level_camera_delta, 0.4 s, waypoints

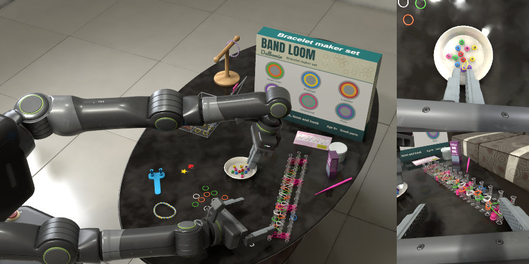R 109 1086 991, 79 26 56, 58 -1 -82, 110. L 117 1089 1195, -30 95 -4, -5 3 100, 8. Camera 1123, -2 63 77, 100 3 0

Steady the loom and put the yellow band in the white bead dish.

R500501500500500501500 L505487495500500499501
